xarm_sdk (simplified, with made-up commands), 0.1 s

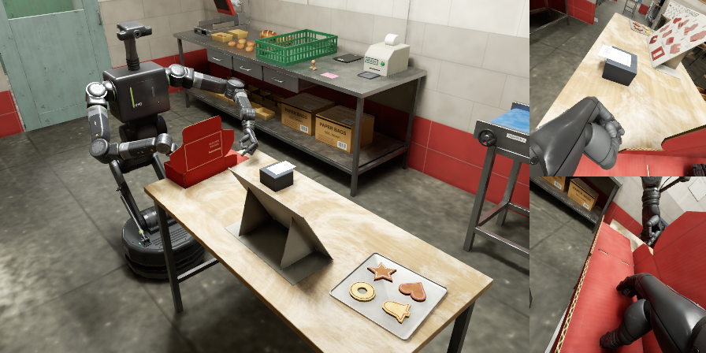R 494 -3 836, 1 1 -100, 23 97 1, 84, tips 14 -4 124, 21 96 126, 5 94 125, -13 97 122, -27 95 107. L 577 252 886, 8 -79 -61, -90 -33 30, 0, tips 21 -44 80, 17 -47 124, 6 -43 74, -10 -40 66, -22 -39 60. Base. Camera 2184 -841 1879, -69 52 -50, 62 78 -4
right.set_servo_cartesian([494.2, -2.8, 836.2, 179.3, 0.4, 166.8])
right.set_gripper_position(743)
right.move_thumb(14.4, -4.0, 124.4)
right.move_index(21.4, 95.8, 125.7)
right.move_middle(4.5, 94.1, 124.6)
right.move_ring(-12.6, 96.6, 121.9)
right.move_little(-27.2, 95.0, 107.0)
left.set_servo_cartesian([577.4, 251.6, 885.5, 153.7, -46.8, -50.2])
left.set_gripper_position(0)
left.move_thumb(20.7, -44.2, 80.1)
left.move_index(17.2, -47.5, 124.4)
left.move_middle(5.9, -43.3, 74.2)
left.move_ring(-10.1, -39.7, 66.3)
left.move_little(-21.9, -38.9, 59.8)
base.move(0.0, 0.0, 0.0)

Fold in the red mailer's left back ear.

right.set_servo_cartesian([493.0, -5.7, 823.7, 180.1, -0.1, 166.8])
right.set_gripper_position(744)
right.move_thumb(14.6, -2.2, 124.8)
right.move_index(21.3, 96.0, 125.6)
right.move_middle(4.2, 96.6, 125.6)
right.move_ring(-12.6, 96.8, 121.8)
right.move_little(-27.9, 96.7, 106.3)
left.set_servo_cartesian([564.4, 216.3, 873.2, 157.5, -47.0, -53.2])
left.move_thumb(21.1, -44.5, 80.2)
left.move_index(17.1, -47.5, 124.4)
left.move_middle(5.9, -43.0, 74.3)
left.move_little(-22.1, -38.5, 60.2)
base.move(0.1, 0.0, 0.0)
